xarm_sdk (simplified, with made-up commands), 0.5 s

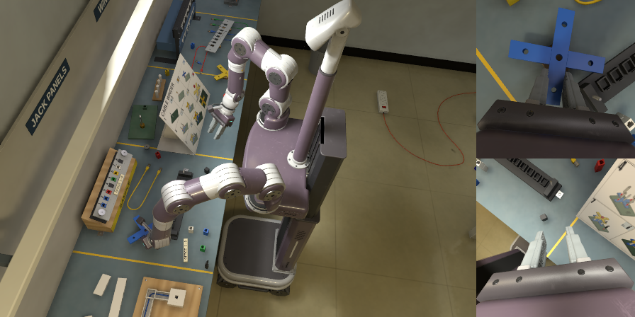R 305 -186 193, 34 37 -87, 73 -68 -1, 36. L 490 284 47, 37 -34 -87, -69 -72 -1, 27. Base. Camera 133 884 1553, 3 -57 -82, -99 -13 6
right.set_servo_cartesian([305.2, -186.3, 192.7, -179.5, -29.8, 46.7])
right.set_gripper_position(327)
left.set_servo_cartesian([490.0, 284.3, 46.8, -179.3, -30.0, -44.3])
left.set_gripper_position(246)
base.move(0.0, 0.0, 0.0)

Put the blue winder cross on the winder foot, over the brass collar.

right.set_servo_cartesian([304.7, -186.6, 192.8, -179.5, -29.9, 46.7])
left.set_servo_cartesian([395.6, 300.5, 110.2, -179.5, -31.0, -33.8])
left.set_gripper_position(3)
base.move(-0.1, -0.1, 0.0)
